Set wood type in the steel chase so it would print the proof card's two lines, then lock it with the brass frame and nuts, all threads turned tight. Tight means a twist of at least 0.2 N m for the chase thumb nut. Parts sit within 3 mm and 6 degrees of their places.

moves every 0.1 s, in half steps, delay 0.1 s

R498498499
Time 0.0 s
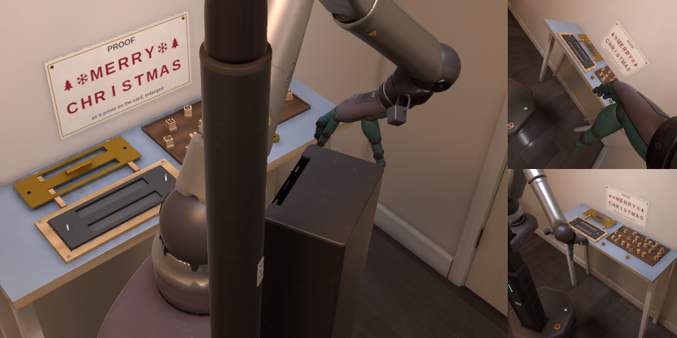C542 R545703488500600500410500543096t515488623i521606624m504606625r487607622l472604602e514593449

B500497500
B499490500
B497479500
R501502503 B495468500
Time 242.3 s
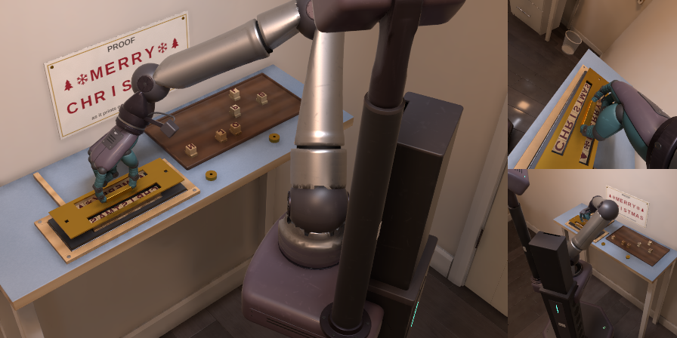C542 R432744505501600500423500436036t515512624i515581625m507545563r490542556l478542551e531656531

R503502499
R503504499
R501504498
hold
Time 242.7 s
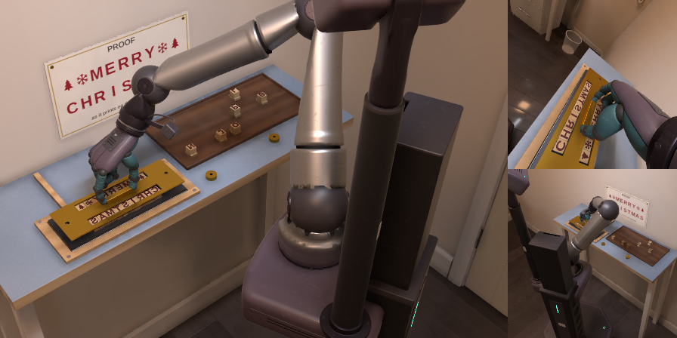C542 R432746505501600499423501436036t515512624i515581625m507545563r490542556l478542551e531657532

hold
hold
R502500501
R502506501
R503510499
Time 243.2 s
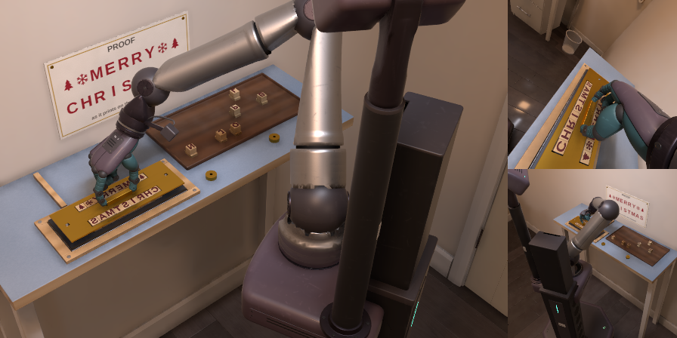C542 R432747505501600499423501436036t515512624i515581625m507545563r490542556l478542551e530657532

R503510499
R503506499
R503506499t502523496i502477496r500501500
Rt501508500i501492500
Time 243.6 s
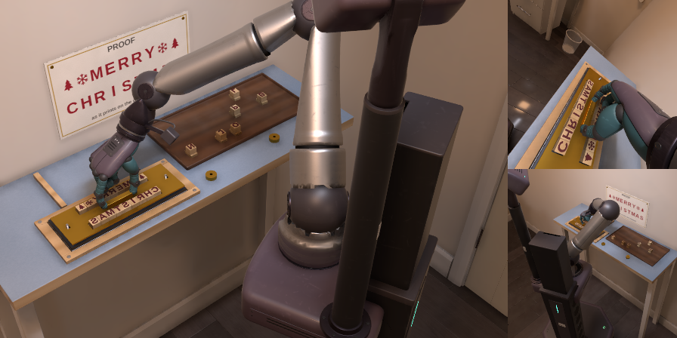C542 R432749505501600499423500436036t515512624i515581625m507545563r490542556l478542551e529658533

Rt500499500i500501500r500499500
Rt500497500i500503500r500499500
Rt500495500i500505500
Rt500494500i500506500m500499505r500500503l500499501
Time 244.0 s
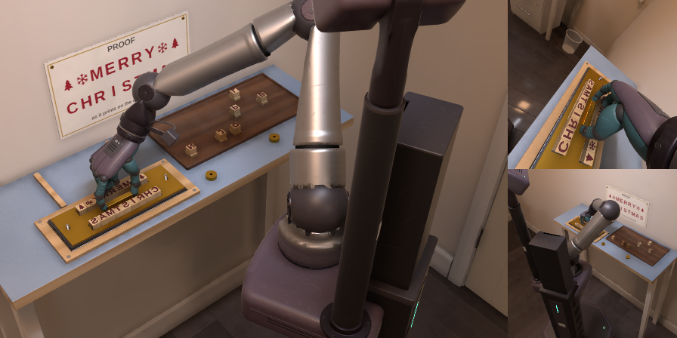C542 R432749505501600499423500436039t515510625i515583625m507545563r490542556l478542551e529658533

Rt500496500i500503500m500498507r500499504l501498505
Rt500499500m500498507r500499507l500499504
Rt500501500m500500506l500499503
Rr500500504l500500502
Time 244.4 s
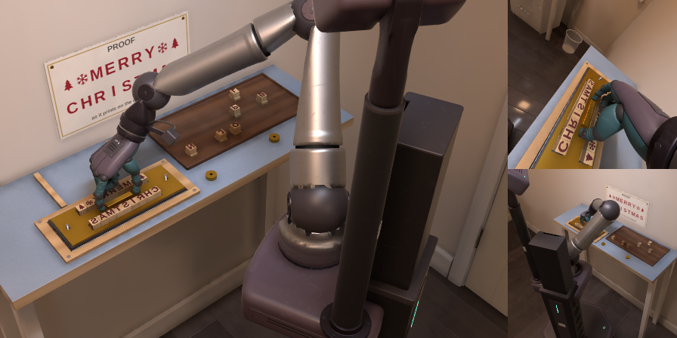C542 R432749505501600499423501436046t515505625i515588625m507543570r491541561l479540555e529658533

Rm500501503
R501492498r500500502l500500502
R501484498
R501470498l500500502
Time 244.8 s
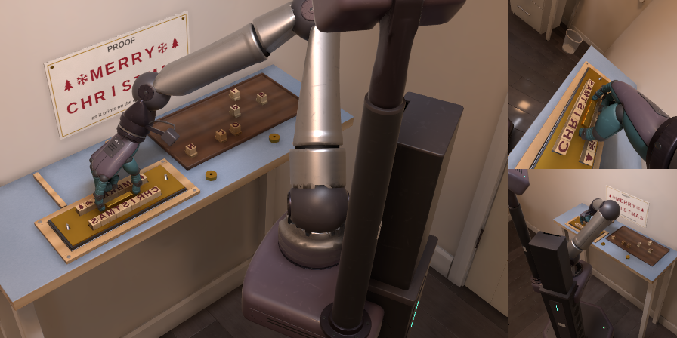C542 R432749505501600499423501436045t515506625i515588625m507543574r491541565l478540557e529658533

R503458499
R500450500l501500501
R501450498
R501458498
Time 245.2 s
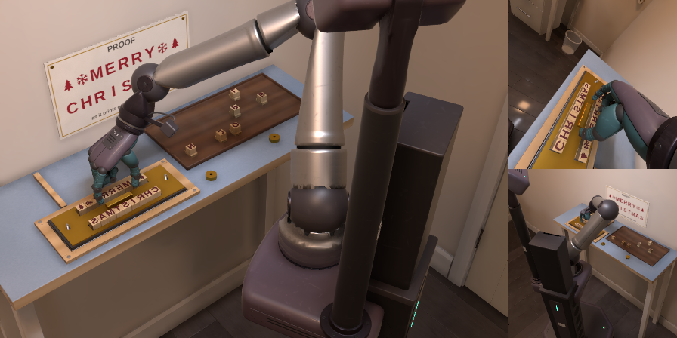C542 R432743505501600500423501436045t515506625i515588625m507544574r491541566l478540559e531656531

R503468499
R502482501
hold
hold
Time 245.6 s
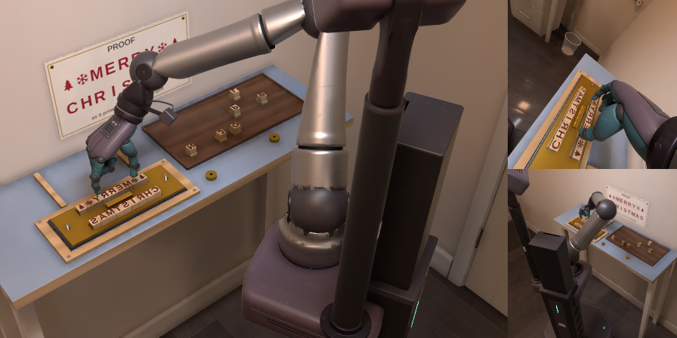C542 R432737505501600500423501436045t515506625i515588625m507544574r491541566l479540559e533654528

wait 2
Rt500498500i501502500m499500504
Rt500493501i504509501m499505523
Rt500487500i506513500m498528544
Rt500485498i506511499m498552543
